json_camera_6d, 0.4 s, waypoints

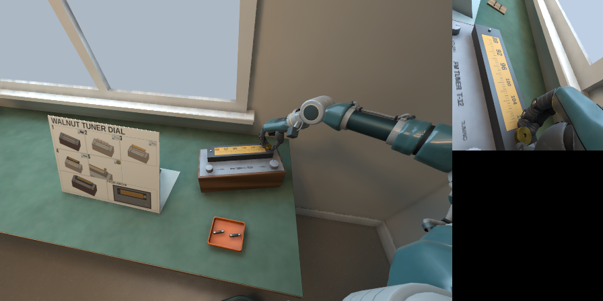R 163 -18 673, 0 69 73, -77 -46 44, 16, tips 14 32 123, 24 63 125, 5 62 124, -10 42 57, -22 42 51. Base. Camera 1432, 0 -68 -73
{"arm": {"position": [0.163, -0.018, 0.673], "rotation": [-0.640, 0.557, -0.529, -0.768, -0.464, 0.441], "gripper": 0.016, "thumb": [0.014, 0.032, 0.123], "index": [0.024, 0.063, 0.125], "middle": [0.005, 0.062, 0.124], "ring": [-0.010, 0.042, 0.057], "little": [-0.022, 0.042, 0.051]}, "base": [0.000, 0.000, 0.000]}

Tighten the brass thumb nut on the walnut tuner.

{"arm": {"position": [0.162, -0.018, 0.672], "rotation": [-0.963, 0.199, -0.179, -0.268, -0.703, 0.659], "gripper": 0.000, "thumb": [0.019, 0.057, 0.114], "index": [0.022, 0.050, 0.121], "middle": [0.005, 0.052, 0.120], "ring": [-0.011, 0.042, 0.057], "little": [-0.021, 0.041, 0.052]}, "base": [0.000, 0.000, 0.000]}
